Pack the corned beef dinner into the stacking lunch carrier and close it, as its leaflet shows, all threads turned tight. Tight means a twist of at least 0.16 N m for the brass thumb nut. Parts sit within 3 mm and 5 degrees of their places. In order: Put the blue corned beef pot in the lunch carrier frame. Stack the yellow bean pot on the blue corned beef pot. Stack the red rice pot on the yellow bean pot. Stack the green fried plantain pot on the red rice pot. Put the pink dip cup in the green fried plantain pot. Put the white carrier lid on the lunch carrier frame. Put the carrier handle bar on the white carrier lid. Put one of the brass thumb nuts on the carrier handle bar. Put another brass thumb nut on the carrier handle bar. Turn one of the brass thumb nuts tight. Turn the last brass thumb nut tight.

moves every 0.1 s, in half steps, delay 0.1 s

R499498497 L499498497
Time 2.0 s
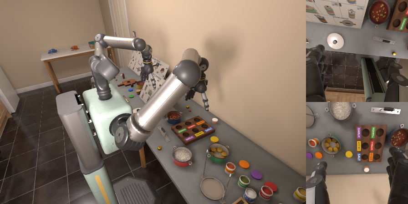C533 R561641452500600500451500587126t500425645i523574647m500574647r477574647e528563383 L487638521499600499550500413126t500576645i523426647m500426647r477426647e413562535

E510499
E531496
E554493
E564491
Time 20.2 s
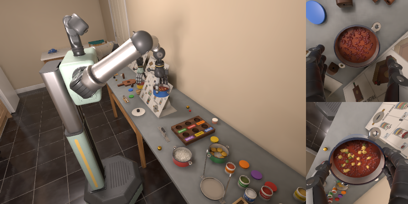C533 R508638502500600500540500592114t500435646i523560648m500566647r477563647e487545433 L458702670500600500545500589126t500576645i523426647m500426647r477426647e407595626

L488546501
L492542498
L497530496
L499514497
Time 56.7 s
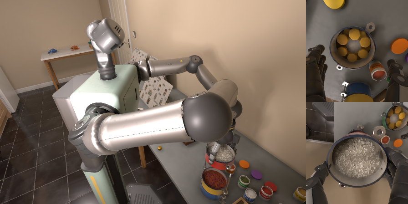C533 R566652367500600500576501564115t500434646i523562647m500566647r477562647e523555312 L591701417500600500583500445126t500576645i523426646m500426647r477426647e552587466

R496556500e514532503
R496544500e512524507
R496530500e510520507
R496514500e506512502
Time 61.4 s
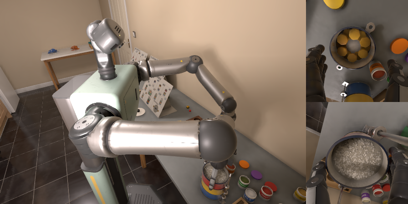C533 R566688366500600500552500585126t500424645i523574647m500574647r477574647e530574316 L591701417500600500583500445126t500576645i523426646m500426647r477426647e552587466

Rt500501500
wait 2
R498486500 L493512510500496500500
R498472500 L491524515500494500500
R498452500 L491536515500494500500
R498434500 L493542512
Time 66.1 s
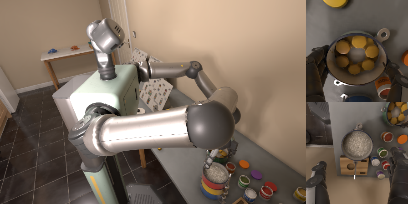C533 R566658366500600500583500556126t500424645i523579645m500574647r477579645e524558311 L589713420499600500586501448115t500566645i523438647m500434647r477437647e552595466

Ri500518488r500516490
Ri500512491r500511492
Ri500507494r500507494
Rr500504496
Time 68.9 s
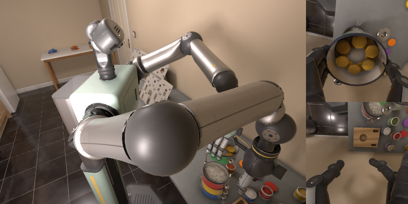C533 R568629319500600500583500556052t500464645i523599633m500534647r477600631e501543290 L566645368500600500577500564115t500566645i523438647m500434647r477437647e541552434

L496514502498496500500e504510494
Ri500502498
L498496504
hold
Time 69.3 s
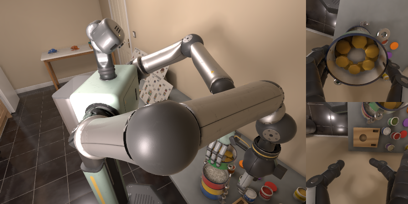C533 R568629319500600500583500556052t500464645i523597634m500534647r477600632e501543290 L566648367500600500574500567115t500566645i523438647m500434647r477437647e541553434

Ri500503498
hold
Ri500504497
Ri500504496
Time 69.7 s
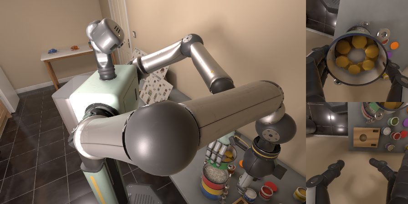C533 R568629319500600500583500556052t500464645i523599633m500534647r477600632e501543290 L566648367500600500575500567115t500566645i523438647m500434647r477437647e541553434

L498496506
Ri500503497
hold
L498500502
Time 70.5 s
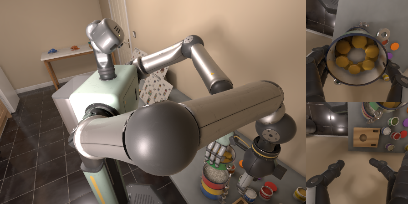C533 R568629319500600500583500556052t500464645i523599632m500534647r477600632e501543290 L565654369500600500575500566115t500566645i523438647m500434647r477437647e543556435

Ri500504496 L498558506
L498556502
L496544502
L496530502
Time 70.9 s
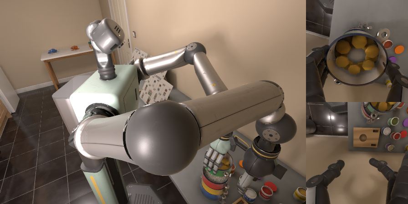C533 R568629319500600500583500556052t500464645i523599632m500534647r477600632e501543290 L565666369500600500576500565115t500566645i523438647m500434647r477437647e545563434

L498514504t500464502m500524504r500522502
L498504504
hold
hold
L498476500500494500500
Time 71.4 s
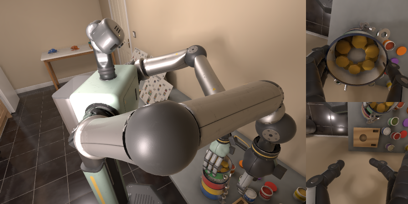C533 R568629319500600500583500556052t500464645i523599632m500534647r477600632e501543290 L565669369500600500576500565115t500566645i523438647m500434647r477438647e546565434

L498456498500488500500e492478499
L498462500500478500500e494484500
L498480502500468500500e500500500
L498492502500466500500e502506500
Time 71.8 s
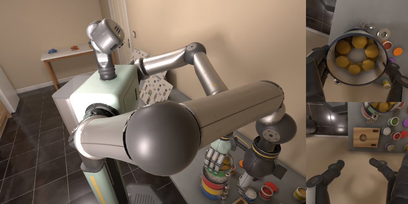C533 R568629319500600500583500556052t500464645i523599632m500534647r477600632e501543290 L565663368500600500569500572115t500566645i523438647m500434647r477438647e545561434

L498498502500472500500
L498504502498482500500
L498506502498492500500
L498508504500496500500
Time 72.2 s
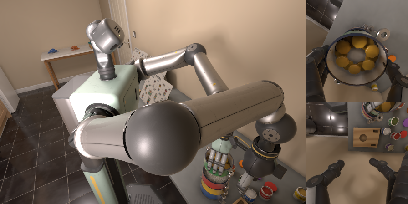C533 R568629319500600500583500556052t500464645i523599632m500534647r477600632e501543290 L566663368500600500552500585115t500566645i523438647m500434647r477438647e546563435

L498508504
L498504502
L498500502
hold
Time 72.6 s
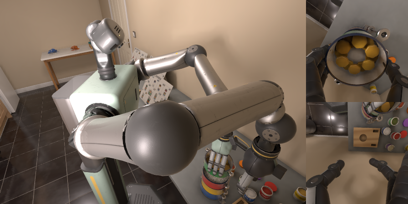C533 R568629319500600500583500556052t500464645i523599632m500534647r477600632e501543290 L566665368500600500551500586115t500566645i523438647m500434647r477438647e546565434

hold
L498514502
L498532502
L498538502
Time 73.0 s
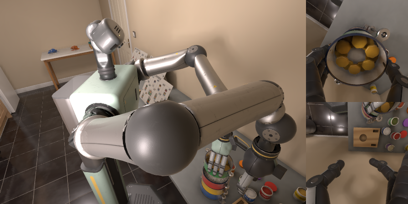C533 R568629319500600500583500556052t500464645i523599632m500534647r477600632e501543290 L566666368500600500551500586115t500566645i523438647m500434647r477438647e546565434

L498534504
L498526504
L498518502
L496512502
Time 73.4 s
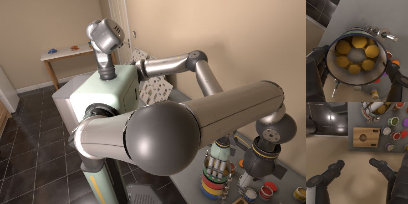C533 R568629319500600500583500556052t500464645i523599632m500534647r477600632e501543290 L566675368500600500551500586115t500566645i523438647m500434647r477438647e547571433

L496512502
hold
hold
hold
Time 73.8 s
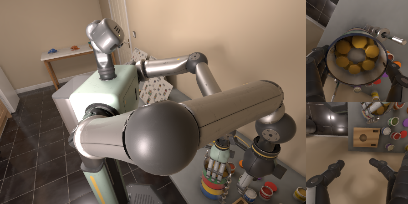C533 R568629319500600500583500556052t500464645i523599632m500534647r477600632e501543290 L565677368500600500551500586115t500566645i523438647m500434647r477438647e548572433

L498502504t500482503i500511502m500512503r500511502
Lt500501500i500500501m500500501r500500501
Li500499500m500499500r500499500
hold
Lt500500501i500499500m500500501r500499500
Lm500499500
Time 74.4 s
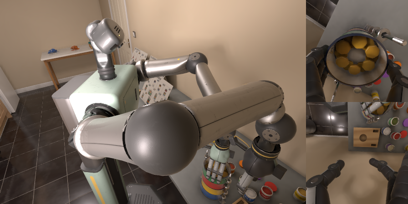C533 R568629319500600500583500556052t500464645i523599632m500534647r477600632e501543290 L565678368500600500551500586121t500569645i523435647m500430647r477435647e548573433

Lt500504500i500495500m500497500r500495500
L498498502t500507500i500492500m500496500r500492500
Lt500508499i500492500m500495500
Lt500504500m500498500
Lt500501500r500499500
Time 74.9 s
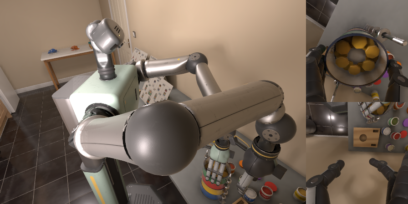C533 R568629319500600500583500556052t500464645i523599632m500534647r477600632e501543290 L565678368500600500551500586126t500577645i523426647m500425647r477426647e548573433

Lt500499501
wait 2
L500488502t500499500
L498476502
L498462502
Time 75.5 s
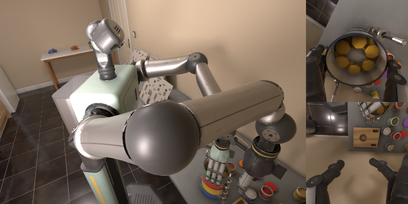C533 R568629319500600500583500556052t500464645i523599632m500534647r477600632e501543290 L566676368500600500551500586126t500576645i523426647m500426647r477426647e547571433

L498450504
L498434504e490458503
L498422504e486450503
L498432502
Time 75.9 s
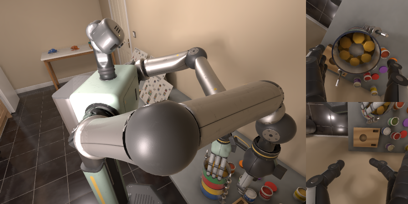C533 R568629319500600500583500556052t500464645i523599632m500534647r477600632e501543290 L566664368500600500552500586126t500576645i523426647m500426647r477426647e545562435

L496454502
L498476502
hold
hold
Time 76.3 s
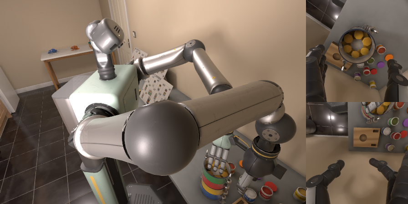C533 R568629319500600500583500556052t500464645i523599632m500534647r477600632e501543290 L565656368500600500551500586126t500576645i523426647m500426647r477426647e544559436

hold
hold
Li500495498r500495498
Li500486493r500486493
Li500480489r500480489
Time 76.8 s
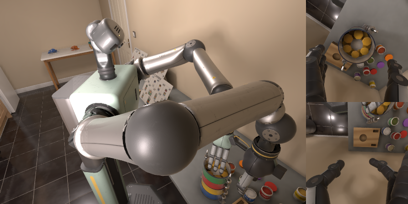C533 R568629319500600500583500556052t500464645i523599632m500534647r477600632e501543290 L566656368500600500551500586126t500576645i523424646m500426647r477424646e544559435

L498498504i500485492r500485491
Li500483488r500487491
Li500490492r500489491
hold
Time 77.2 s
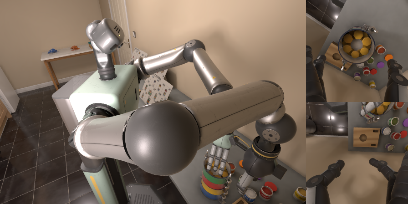C533 R568629319500600500583500556052t500464645i523599632m500534647r477600632e501543290 L566656368500600500551500586126t500576645i523402633m500426647r477404635e544559436

Li500497497
L500498506t500498500m500502499
L505498520500496500500t500494500m500505500
L513500541500488498500t500492500m500508500
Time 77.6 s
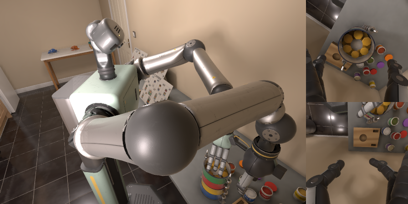C533 R568629319500600500583500556052t500464645i523599632m500534647r477600632e501543290 L566656369500600500551500586126t500575645i523401632m500427647r477398629e544559436

L525502568500480498500t500490500m500509500
L534504589500476498500t500490499m500510499
L537510595500472498500t500491499m500510499
L537514595502470498500t500493499m500510499e505504567
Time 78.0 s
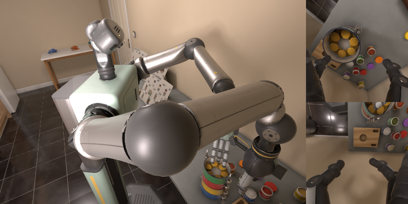C533 R568629319500600500583500556052t500464645i523599632m500534647r477600632e501543290 L571656382501600500540499592109t500564645i523401632m500438647r477398629e547559448

L537518595502470496500t500494500m500510500
L535522593500472496500t500494500m500511500
L531528595500476496500t500493500m500506500
L529530596500480496500t500492500m500505500
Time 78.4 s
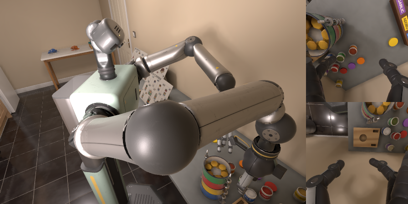C533 R568629319500600500583500556052t500464645i523599632m500534647r477600632e501543289 L581661404503600501516498599086t500556645i523401632m500452646r477398629e548563467

L525534594502482496500t500491500m500504500
L525536594502484498500t500497500m500502500e494520554
L523536592500486498500t500494500i500498498m500515499r500502502e492520552
L523538592500486496500t500502500i500497497m500501500r500499500e490520551
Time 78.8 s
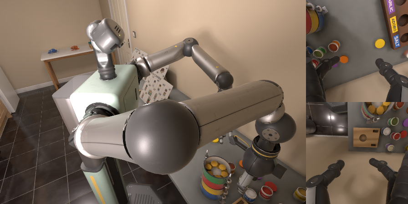C533 R568629319500600500583500556052t500464645i523599632m500534647r477600632e501543289 L587669425505600503503497600076t500549645i523401632m500456646r477398629e546567481

L523538592500486496500t500499500
L523538592500486496500m500496501
L523540592500486496500t500496500m500497500
L521540590500486496500m500499500
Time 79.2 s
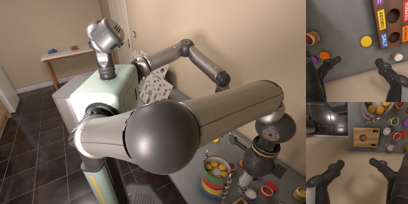C533 R568629319500600500583500556052t500464645i523599632m500534647r477600632e501543289 L592678445507600503492497600073t500548645i523401633m500458647r477397629e543573493

L523538592502486496500e487542541
L523540590502486496500e487540535
L524540588500486496500
L524540588500488496500
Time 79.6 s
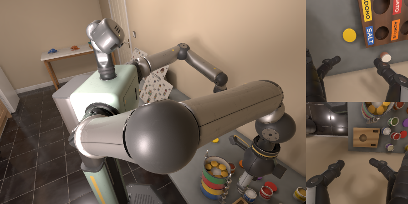C533 R568629319500600500583500556052t500464645i523599632m500534647r477600632e501543290 L598688465509600505481497598071t500545645i523401633m500457647r477397629e540580502

L524542588500488496500e488542525
L526544586500486496500
L528544584500486496500
L530542576500488494500
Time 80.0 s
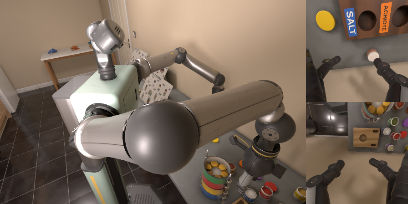C533 R568629319500600500583500556052t500464645i523599632m500534647r477600632e501543290 L604698484510599506471497596071t500545645i523401633m500457647r477397629e538589506

L524536560500492496500
L517524539500494498500
L509510519
L500502506
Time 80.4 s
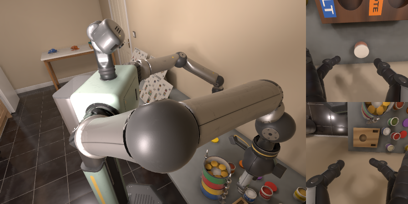C533 R568629320500600500583500556052t500464645i523599632m500534647r477600632e501543290 L609705496511599506466498594070t500545645i523401633m500457647r477397629e539593505

L498496500500500498500
hold
L498498500t500499500m500502500
L496508502t500496500m500505500
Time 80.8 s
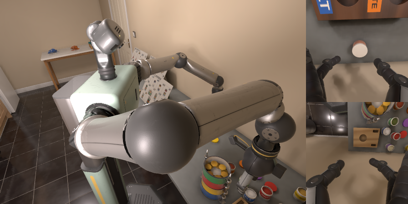C533 R568629319500600500583500556052t500464645i523599632m500534647r477600632e501543290 L610705497512599506465498594070t500545645i523401633m500457647r477397629e539594505

L494520506
L493532508t500495500
L493538508t500497500m500505500r500501501
L496534502t500491499i500499499m500515498r500504503
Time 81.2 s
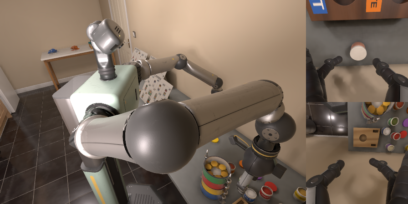C533 R568629319500600500583500556052t500464645i523599632m500534647r477600632e501543290 L609711498512599506465498594062t500541645i523401633m500462647r477397629e539598504

L496526500t500498500i500496496m500499500r500501500
L496512498i500496496m500496500r500499499
Lt500502500i500496496
hold
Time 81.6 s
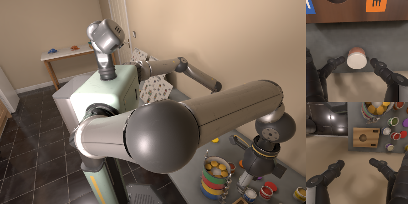C533 R568629319500600500583500556052t500464645i523599632m500534647r477600632e501543290 L609716498512599506465498594056t500538645i523402633m500464646r477398629e539600503

hold
hold
hold
Li500496496
L498498498
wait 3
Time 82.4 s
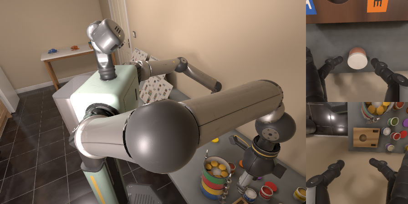C533 R568629319500600500583500556052t500464645i523599632m500534647r477600632e501543290 L609716498512599506465498594059t500539645i523403634m500463646r477397629e539600503

Lt500497500i500495495m500503500
Lt500495500m500505500
hold
Lt500495500m500505500
Lt500495500m500505500
Lt500495500m500505500
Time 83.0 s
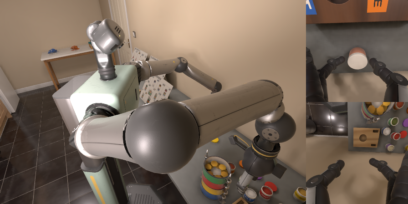C533 R568629319500600500583500556052t500464645i523599632m500534647r477600632e501543290 L609716498512599506465498594048t500534645i523402633m500468646r477397629e539600503

Lt500495500m500505500
Lt500495500m500505500
L496496498t500495500m500505500
Lt500495499m500508498r500501501
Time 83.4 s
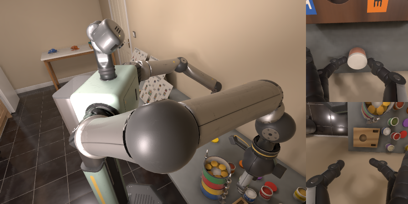C533 R568629319500600500583500556052t500464645i523599632m500534647r477600632e501543290 L609716498512599506465498594039t500529645i523402633m500473647r477397629e539600503

Lt500482494i500498498m500527490r500505504
Lt500471488i500501501m500542478r500506505
Lt500467485i500504503m500545474r500506505
Lt500467485i500505503m500546474r500506505
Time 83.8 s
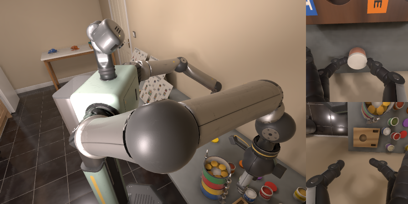C533 R568629319500600500583500556052t500464645i523599632m500534647r477600632e501543290 L609716498512599506465498594034t500527644i523404635m500475646r477402633e539600503

Li500505504r500506505
Li500507504r500507505
Li500507504r500507504
L498490500
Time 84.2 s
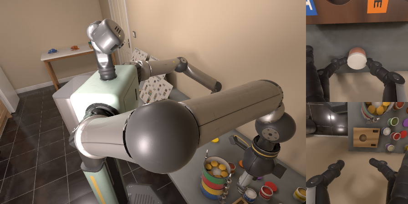C533 R568629319500600500583500556052t500464645i523599632m500534647r477600632e501543290 L609716498512599506465498594034t500527644i523412640m500475646r477409639e539600503

L498478500i500506503r500506504
L498460500i500506503r500507504e502476502
L498438500e499462508
L487426487500502500500i500505502r500503501
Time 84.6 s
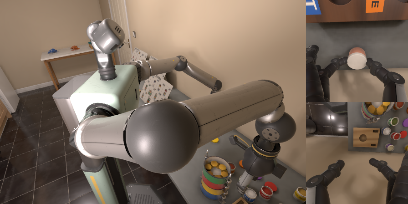C533 R568629319500600500583500556052t500464645i523599632m500534647r477600632e501543290 L609710498512599506465498594034t500527644i523419644m500475646r477417643e538594505

L470420466500506502500r500502501
L460422441500512504500t500468486i500502501r500503501
L459432427502516504500
L462440417502516504500
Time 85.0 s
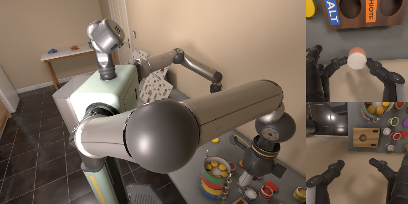C533 R568629320500600500583500556052t500464645i523599632m500534647r477600632e501543290 L603693489511599505472498596034t500527644i523422645m500475646r477421645e534585511

L464446411502518504500e511466481
L467448407502518504500e518468471
L469450407500518504500e521470465
L469452405500520506500
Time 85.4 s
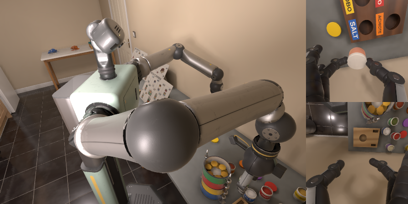C533 R568629319500600500583500556052t500464645i523599632m500534647r477600632e501543290 L597683473510599506483496598034t500527644i523422645m500475646r477422645e536579508

L469452405500520504500
L469454405500520504500
L471454406500520504500
L471456406500520504500
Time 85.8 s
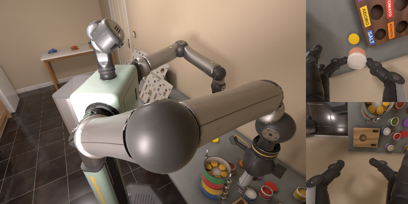C533 R568629319500600500583500556052t500464645i523599632m500534647r477600632e501543290 L590673452508600504498496600034t500527644i523422645m500475646r477422645e540574501

L471456404500520504500e521458435
L471456406500520504500e518448425
L471454406500520504500e515458427
L471456408500520502500
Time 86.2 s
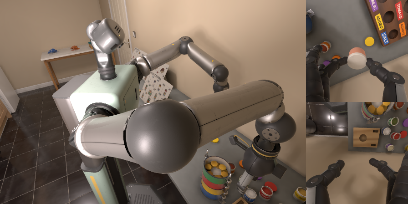C533 R568629319500600500583500556052t500464645i523599632m500534647r477600632e501543290 L583662428506600503516496599034t500527644i523422645m500475646r477422645e544563483

L471458408500520502500e510466425
L471458408500520504500e502458418
L471458408500520504500e500466420
L469460405498520504500e500478422
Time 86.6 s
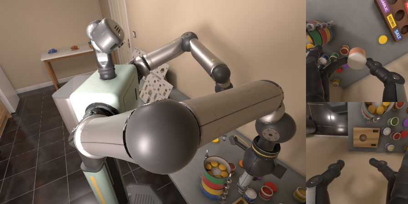C533 R568629319500600500583500556052t500464645i523599632m500534647r477600632e501543290 L578654410504600503529496596034t500527644i523422645m500475646r477422645e545557471

L469460405498522502500e498482422
L469466407500522502500e494486419
L469468405498522504500e490488415
L469480403498522504500
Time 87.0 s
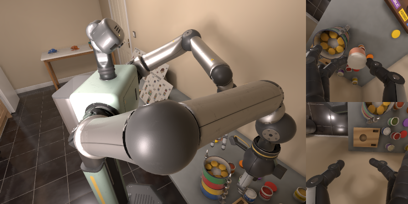C533 R568629319500600500583500556052t500464645i523599632m500534647r477600632e501543290 L571645386502600502546498589034t500527644i523422645m500475646r477422645e543551449

L471498408498520502500
L475524430498516502500
L488546467498508502500
L496560496
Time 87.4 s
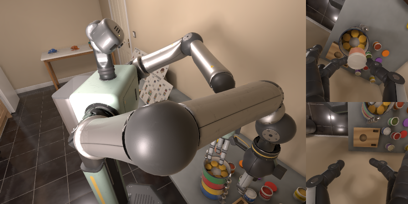C533 R568629319500600500583500556052t500464645i523599632m500534647r477600632e501543290 L565647368500600501558500582034t500527644i523422645m500475646r477422645e543555436

L500564504
L498560504
L496552502
L496538502e505520492
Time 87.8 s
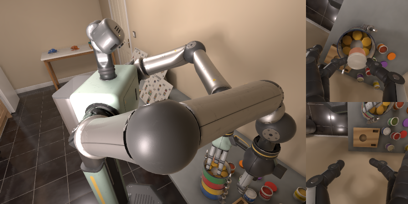C533 R568629319500600500583500556052t500464645i523599632m500534647r477600632e501543290 L566660368499600500558500582034t500527644i523422645m500475646r477422645e545561435

hold
hold
hold
R498498504
